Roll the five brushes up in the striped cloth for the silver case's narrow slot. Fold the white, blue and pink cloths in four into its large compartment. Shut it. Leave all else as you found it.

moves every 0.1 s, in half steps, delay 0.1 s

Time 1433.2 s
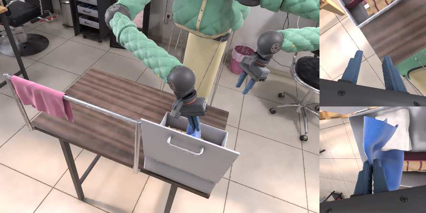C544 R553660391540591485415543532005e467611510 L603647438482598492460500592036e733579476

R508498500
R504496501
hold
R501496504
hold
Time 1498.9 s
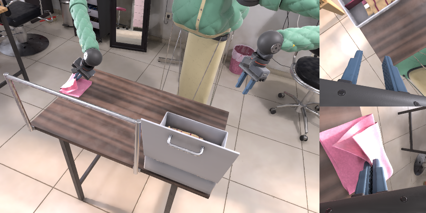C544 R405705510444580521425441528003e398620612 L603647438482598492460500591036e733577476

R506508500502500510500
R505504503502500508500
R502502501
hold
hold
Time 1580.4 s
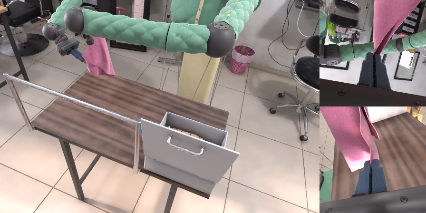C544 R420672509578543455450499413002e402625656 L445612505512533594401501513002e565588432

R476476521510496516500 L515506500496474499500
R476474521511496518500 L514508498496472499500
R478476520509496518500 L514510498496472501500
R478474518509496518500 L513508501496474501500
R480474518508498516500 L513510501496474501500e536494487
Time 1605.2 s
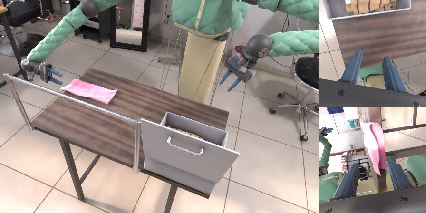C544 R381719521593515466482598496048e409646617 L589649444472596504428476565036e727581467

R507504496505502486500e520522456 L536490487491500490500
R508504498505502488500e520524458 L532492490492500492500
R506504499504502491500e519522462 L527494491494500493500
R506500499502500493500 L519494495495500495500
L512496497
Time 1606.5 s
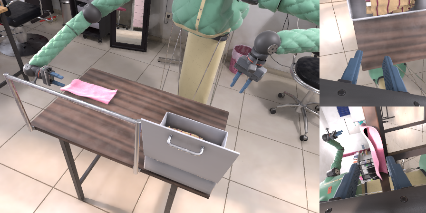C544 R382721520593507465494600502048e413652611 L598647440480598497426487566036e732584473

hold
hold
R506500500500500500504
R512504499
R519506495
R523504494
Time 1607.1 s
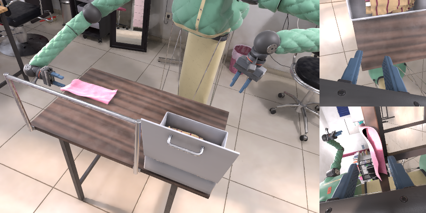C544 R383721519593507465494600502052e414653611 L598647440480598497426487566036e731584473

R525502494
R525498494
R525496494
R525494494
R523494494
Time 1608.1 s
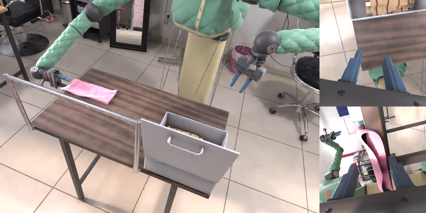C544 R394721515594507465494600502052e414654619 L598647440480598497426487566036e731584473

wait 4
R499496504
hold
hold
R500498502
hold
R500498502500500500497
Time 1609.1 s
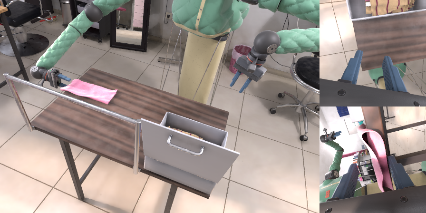C544 R394721515593507465494600502052e414654619 L598647440480598497426487566036e731584473

hold
hold
R500496502500500500497
hold
R501498504500500500497
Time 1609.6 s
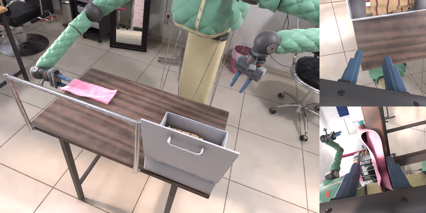C544 R394721515593507465494600502046e414654619 L598647440480598497426487566036e731584473

R501498504
R500498502500500500497
hold
R500496502498500500497
hold
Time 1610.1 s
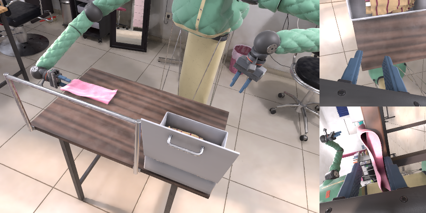C544 R394721515593507465494600502037e414654619 L598647440480598497426487566036e731584473

R501498504500500500497
hold
R500498502500500500497
hold
R500496502500500500497
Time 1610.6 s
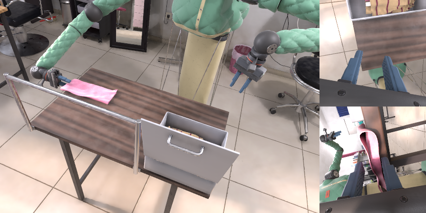C544 R394721515593507465494600502031e414654619 L598647440480598497426487566036e731584473

hold
R500498502500502500497
hold
R500498502500500500497
hold
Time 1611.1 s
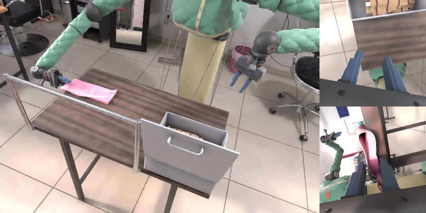C544 R394721515593507464494600502022e414654619 L598647440480598497426487566036e731584473

R502496501500500500497
hold
R501498504498500500497
hold
R500498502500500500497
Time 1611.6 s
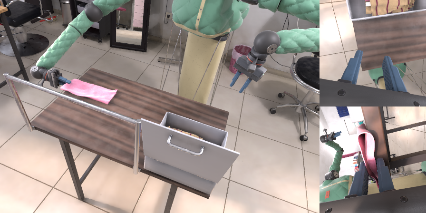C544 R394721515593507465493600502016e414654619 L598647440480598497426487566036e731584473

hold
R500496502500500500497
hold
R500496502500500500497
hold
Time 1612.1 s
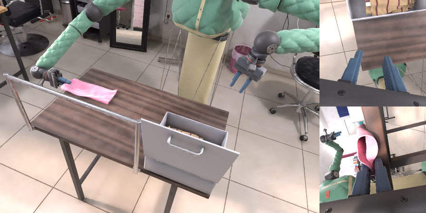C544 R394721515593507465494600502010e414654619 L598647440480598497426487566036e731584473

R500498502500500500497
hold
hold
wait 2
R501496504501500504507
R499494504502500508500
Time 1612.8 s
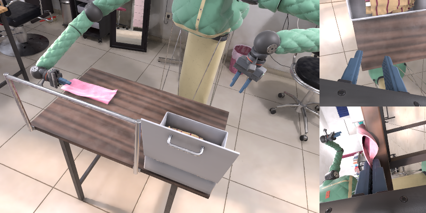C544 R394721515593507465494600502003e414654619 L598647440480598497426487566036e731584473

R495492505503500514500
R493488504506500517500
R491484504507500521500
R489482507508500523500
R489480507510500524500
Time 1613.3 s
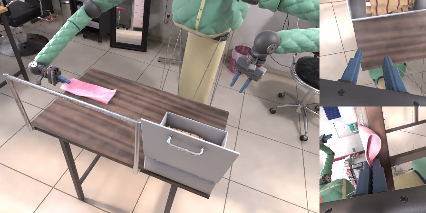C544 R393719516592520465481598507003e410650625 L598647440480598497426487566036e731584473

R487478507510500524500
R484474508508500525500e478458518
R482470509508500525500
R480468511508500525500
R480462511510500524500
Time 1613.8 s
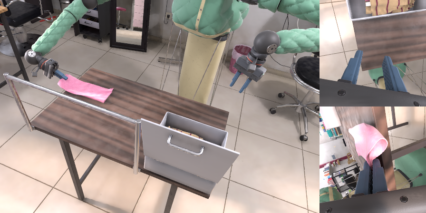C544 R389713517585543468460590515003e404639633 L598647440480598497426487566036e731584473

R478460512510500524500
R478460510508500525500
R478460510508500525500
R480460509508500525500
R482464509510500522500
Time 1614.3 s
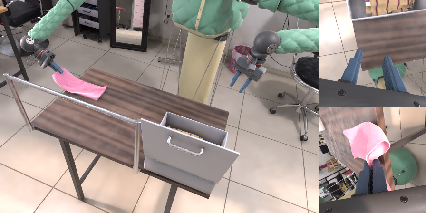C544 R383704520573563472441578522003e400628640 L598647440480598497426487566036e731584473

R485466508509500518500
R487472507506500517500
R487474507503500514500e493478498
R493480504502500510500
R495484503504500507500
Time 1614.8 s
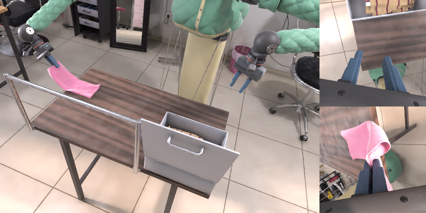C544 R379696521561576477429565527003e398620644 L598647440480598497426487566036e731584473

R499492504
R499494502500500502500
R500496502
hold
hold
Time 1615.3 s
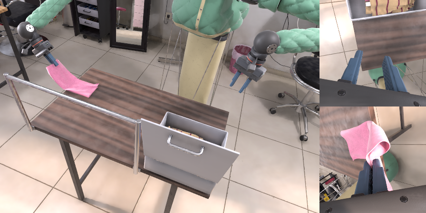C544 R378695522558578478427562528003e397618645 L598647440480598497426487566036e731584473

hold
R497492503501500506500
R491486504503500512500
R489480507505500513500
R491482506505500513500
R499486502505500513500
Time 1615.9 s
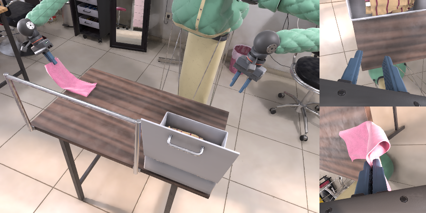C544 R376692522552583480422556529003e397615646 L598647440480598497426487566036e731584473

R506490499505500511500
R512488497503500512500
R514486497504500516500
R517486496506500517500
R521486495509500520500
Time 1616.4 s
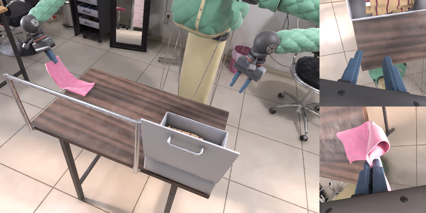C544 R378690521541590484416544531003e396612647 L598647440480598497426487566036e731584473

R525490494510500522500
R529492491508500525500
R532498490508500525500
R534498489511500526500e494490475
R536500489511500526500
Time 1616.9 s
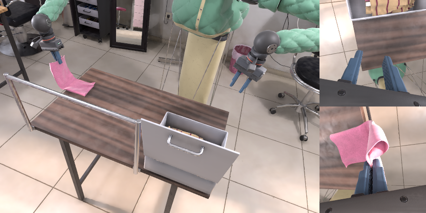C544 R385688519521597491409523534003e396610647 L598647440480598497426487566036e731584473

R536498489511500526500
R536500489511500526500
R534498489509500527500
R532500490508500525500
R529504493510500524500
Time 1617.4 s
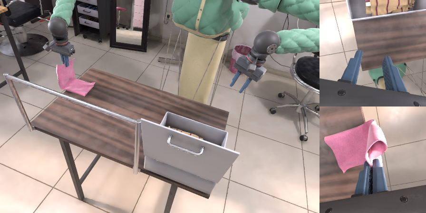C544 R394689516497600500407497535003e394608640 L598647440480598497426487566036e731584473

R525508494511500526500
R527514493511500526500
R525516494510500524500
R525518494510500524500
R521516495509500527500
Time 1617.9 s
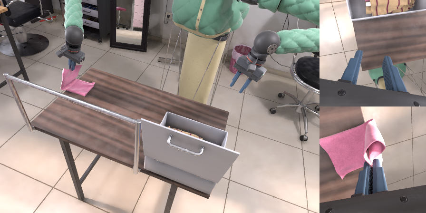C544 R401692513475596510410473534003e394611631 L598647440480598497426487566036e731584473

R522518496509500527500
R522520496509500527500
R521522495510500524500e507516440
R517520496510500522500
R514518497507500521500
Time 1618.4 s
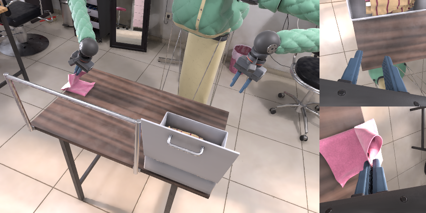C544 R407698511453587517419450531003e396615619 L598647440480598497426487566036e731584473

R512518499507500519500
R510516499506500515500
R510514499505500513500
R508512500503500512500
R506510500502500510500
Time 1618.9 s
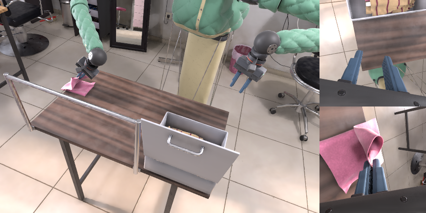C544 R410703510441577522428437528003e398619610 L598647440480598497426487566036e731584473

R504506501504500507500
R500502502
hold
hold
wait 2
R506500500500500502500
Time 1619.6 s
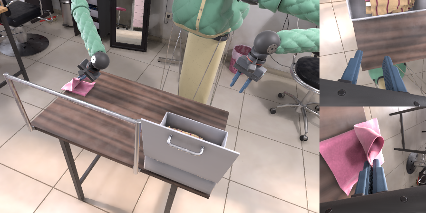C544 R410704510438574524430433526003e399621607 L598647440480598497426487566036e731584473

R512504497501500506500
R517508496502500510500
R517510496503500512500
R517514496505500511500
R516516496505500511500
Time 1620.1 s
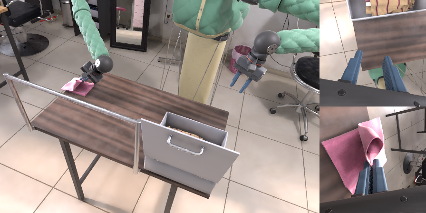C544 R414706509433570525434429525003e400623603 L598647440480598497426487566036e731584473

R512514497502500510500e512512466
R510512499501500506500e510508473
R506504500501500504500
hold
R499498502
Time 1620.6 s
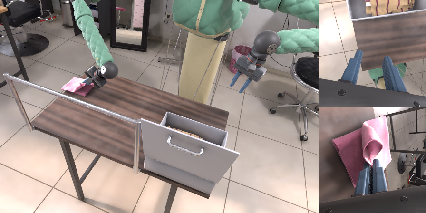C544 R417710508429565527439424523003e403626597 L598647440480598497426487566036e731583473

hold
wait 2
R502504501500500502500
R506512500501500504500
R504518501501500506500
R502520501501500506500
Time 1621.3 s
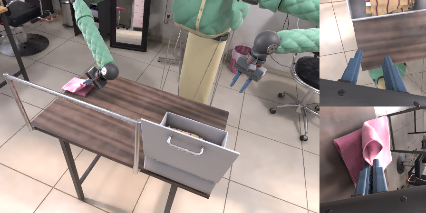C544 R417711507428563527441423523003e403627596 L598647440480598497426487566036e731583473

R500520502
R499514502500500502500
R499506504
hold
R500498502
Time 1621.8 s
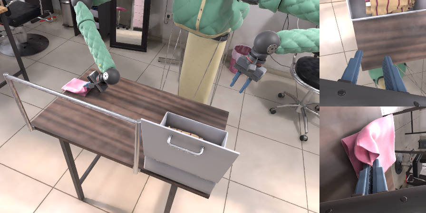C544 R417716507426561528443421522003e405630594 L598647440480598497426487566036e731583473

hold
hold
hold
R499498502500500500515
hold
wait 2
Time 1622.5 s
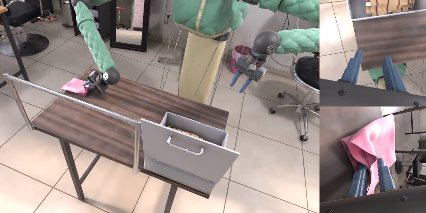C544 R417716507426561528443421522018e405630594 L598647440480598497426487566036e731583473

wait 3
R506496500
R512494497
R517494496
R521492495
R523490494
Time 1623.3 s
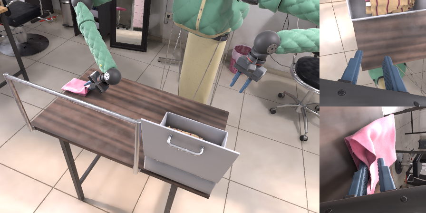C544 R419716507426561528443421522018e405630593 L598647440480598497426487566036e731583473

R523488494e507500478
R519488495500500498500e505498480
R517486496499500496500e504500484
R517484496
R516484496500500498500
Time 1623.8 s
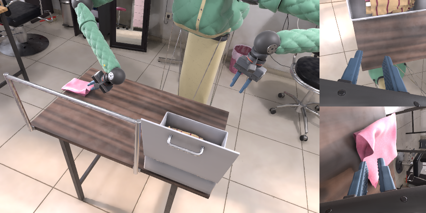C544 R425713504426562528442421522018e406630590 L598647440480598497426487566036e731583473

R514486497498500499500e502492483
R510490499e499486482
R504494501500500498500e500490485
hold
hold
